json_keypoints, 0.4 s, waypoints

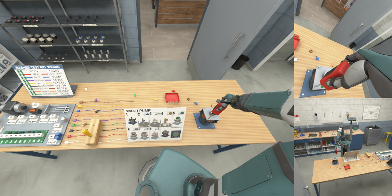R 540 28 321, 0 -3 -100, 100 6 0, 34, tips 31 16 127, 25 66 123, 6 64 120. Base. Head 35 56. Camera -4 214 915, 46 32 -83, 57 -82 0
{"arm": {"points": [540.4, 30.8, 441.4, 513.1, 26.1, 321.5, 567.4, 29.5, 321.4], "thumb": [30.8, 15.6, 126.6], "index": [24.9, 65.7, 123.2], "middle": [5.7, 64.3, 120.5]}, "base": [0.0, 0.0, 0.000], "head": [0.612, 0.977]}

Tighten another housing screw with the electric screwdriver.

{"arm": {"points": [540.7, 26.7, 430.8, 518.9, 24.4, 310.9, 561.3, 26.0, 310.7], "thumb": [29.1, 53.4, 117.8], "index": [21.5, 46.6, 115.9], "middle": [5.7, 56.4, 117.0]}, "base": [0.1, 0.0, 0.000], "head": [0.611, 0.976]}
